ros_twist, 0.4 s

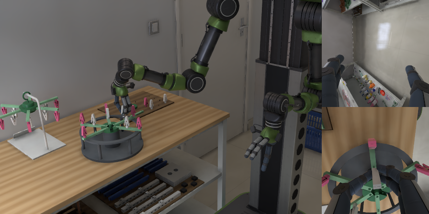R 510 -482 154, 0 11 -99, -1 99 11, 5, tips 0 -12 144, 12 11 146, -12 10 146. L 431 220 124, 71 0 -71, -71 0 -71, 126, tips 0 75 145, 12 -74 147, -12 -74 147. Base. Camera 1574 922 955, -62 -67 -41, -71 70 -5

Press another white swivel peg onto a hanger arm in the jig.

right_twist: {linear: {x: 0.000, y: 0.001, z: -0.008}, angular: {x: -0.02, y: 0.03, z: 0.06}}
right_gripper: {position: 0.000}
right_thumb: {thumb_x: 0.000, thumb_y: 0.000, thumb_z: 0.000}
right_index: {index_x: 0.000, index_y: 0.000, index_z: 0.000}
right_middle: {middle_x: 0.000, middle_y: 0.000, middle_z: 0.000}
left_twist: {linear: {x: 0.000, y: 0.000, z: 0.000}, angular: {x: 0.00, y: 0.00, z: 0.00}}
left_gripper: {position: 0.126}
left_thumb: {thumb_x: 0.000, thumb_y: 0.000, thumb_z: 0.000}
left_index: {index_x: 0.000, index_y: 0.000, index_z: 0.000}
left_middle: {middle_x: 0.000, middle_y: 0.000, middle_z: 0.000}
cmd_vel: {linear: {x: 0.000, y: 0.000}, angular: {z: 0.000}}
